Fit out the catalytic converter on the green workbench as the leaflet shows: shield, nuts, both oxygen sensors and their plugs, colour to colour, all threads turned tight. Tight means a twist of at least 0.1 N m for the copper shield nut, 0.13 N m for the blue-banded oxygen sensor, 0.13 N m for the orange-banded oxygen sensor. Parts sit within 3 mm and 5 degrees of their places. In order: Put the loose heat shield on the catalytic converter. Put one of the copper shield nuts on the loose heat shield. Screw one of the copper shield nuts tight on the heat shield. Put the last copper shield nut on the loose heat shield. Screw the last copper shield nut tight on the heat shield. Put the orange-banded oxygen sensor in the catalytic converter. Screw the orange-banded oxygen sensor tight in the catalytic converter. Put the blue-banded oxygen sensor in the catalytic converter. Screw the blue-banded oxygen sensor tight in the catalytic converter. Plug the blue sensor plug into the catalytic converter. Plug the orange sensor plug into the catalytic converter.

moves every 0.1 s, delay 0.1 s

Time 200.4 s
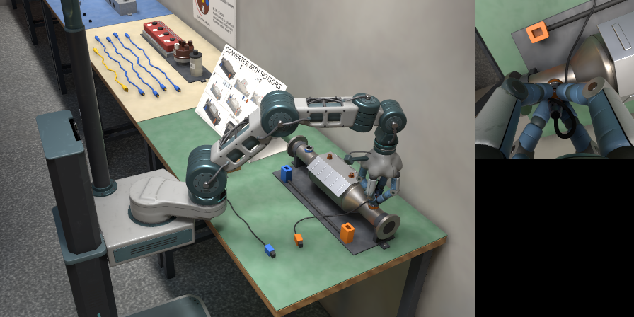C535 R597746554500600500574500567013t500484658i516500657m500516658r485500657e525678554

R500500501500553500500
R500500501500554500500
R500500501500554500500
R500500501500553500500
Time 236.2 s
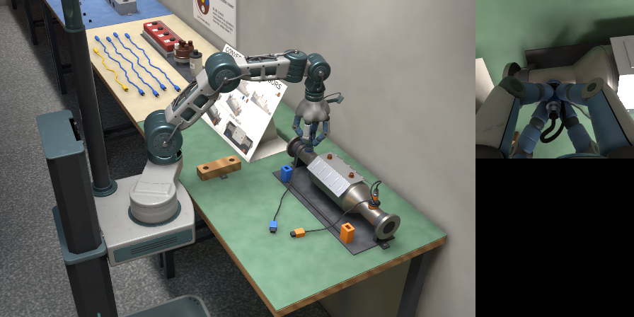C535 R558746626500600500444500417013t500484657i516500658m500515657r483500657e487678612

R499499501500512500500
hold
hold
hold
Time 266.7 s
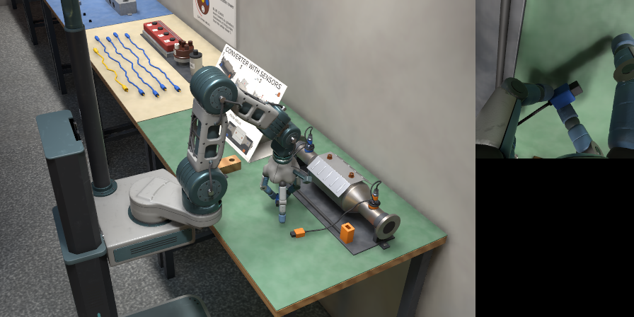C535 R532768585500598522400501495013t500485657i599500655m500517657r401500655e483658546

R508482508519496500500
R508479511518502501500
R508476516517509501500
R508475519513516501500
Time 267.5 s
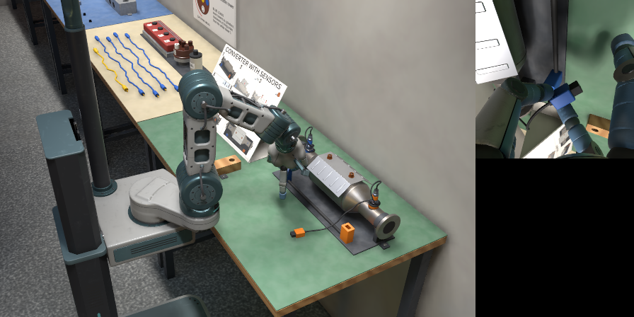C535 R538750599519585549407500536013t500485657i598500655m500517657r401500655e472657541

R501489513499534501500e479502492
R501493510498534501500e491502491
R501496509498535501500e503501495
R500498508499536501500e512500503
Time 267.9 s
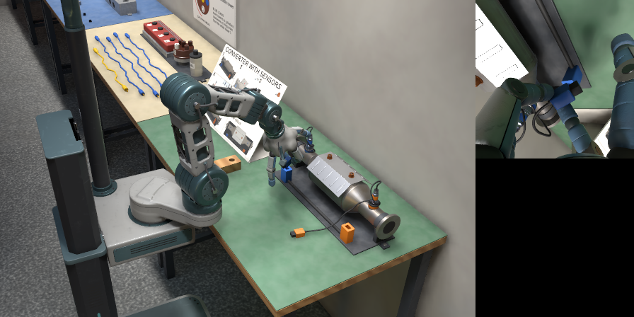C535 R539746603538586533435499576013t500485657i598500655m500517657r401500655e467658538

R500500506499536500500e518498512
R500502504499537500500e520498523
R500503504500538499500
R500505504501539498500
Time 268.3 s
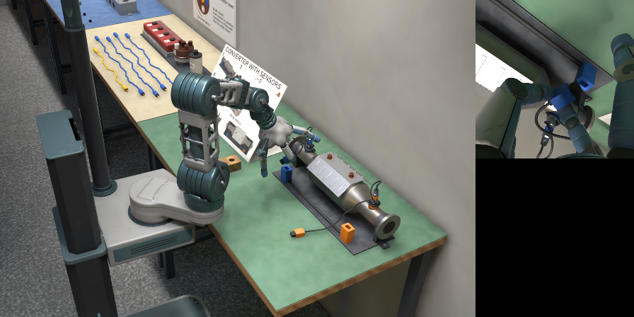C535 R540747605549587510484498599013t500485657i598500655m500517657r401500655e475657546

R499506502502539498500
R500508500503540498500
R500509500504541497500
R501510500505542497500
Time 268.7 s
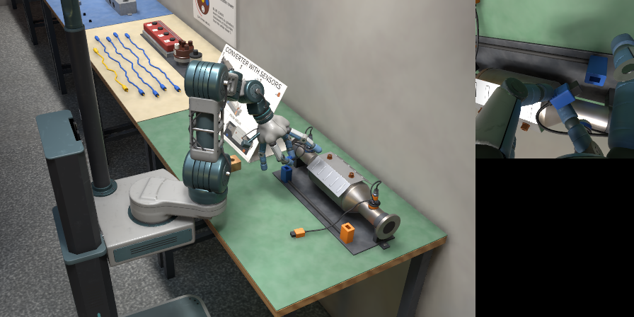C535 R540749604550585484540493591013t500485657i598500655m500517657r401500655e480658564

R501512499507542496500
R502515497508538495500
R504517497509532495500
R505518497510522495500
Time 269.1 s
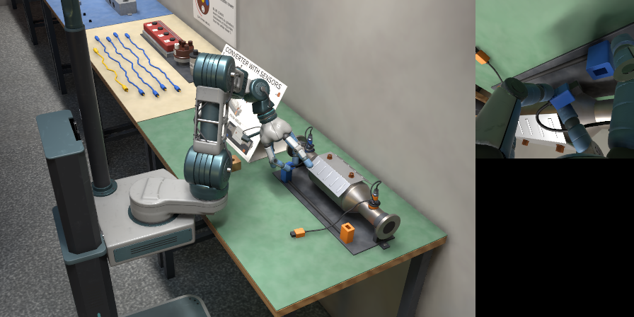C535 R540755603542585468581481555013t500485657i598500655m500517657r401500655e484661577

R505518496509513494500
R504515497507504495500
R503510499504498497500
R502505499502496498500
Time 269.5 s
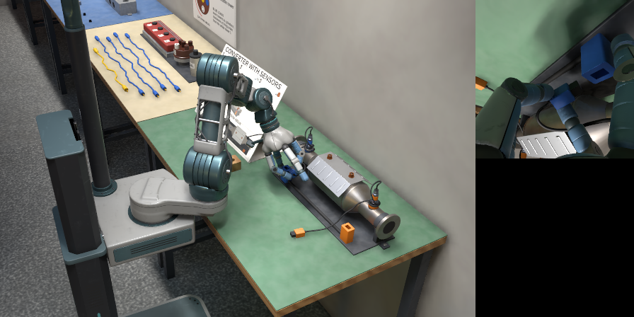C535 R542762602545585472585470544013t500485657i598500655m500517657r401500655e485661578

R501502500
hold
hold
hold
R500501501500501500500
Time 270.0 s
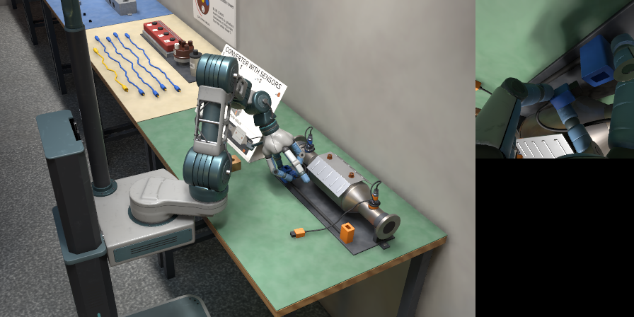C535 R543762602546585474583469546013t500485657i598500655m500517657r401500655e485661577

R500503502
R499504505
R498503506501499500500
R497500505504498502500
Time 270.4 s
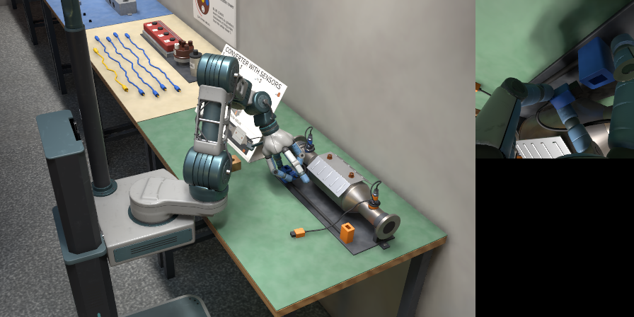C535 R542764604546585473584469545013t500485657i598500655m500517657r401500655e485662579

R497496503507498504500
R496494502509497505500
R495493503511496506500
R495493504512495507500
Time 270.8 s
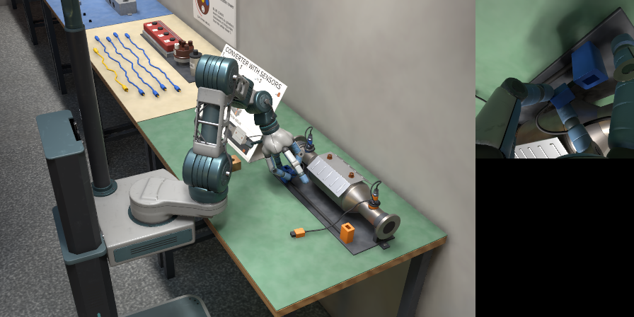C535 R541762605542589483584469545013t500485657i598500655m500517657r401500655e484660569

R496493503513495507500
R496494504513495507500
R496493503512496507500
R496490501508497505500
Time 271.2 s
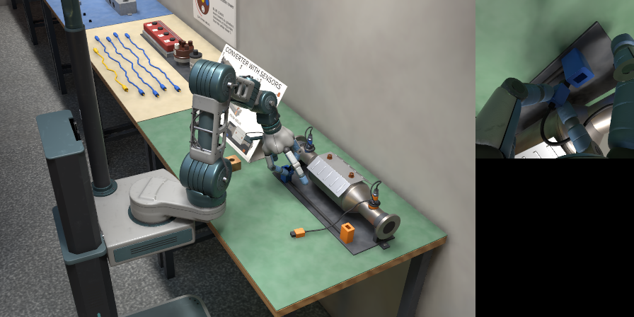C535 R539760607534594503584469545012t500485657i598500655m500517657r401500655e481658557

R497488500503498503500
R498489502497499503500
R499491505491501502500
R500494510485502502500
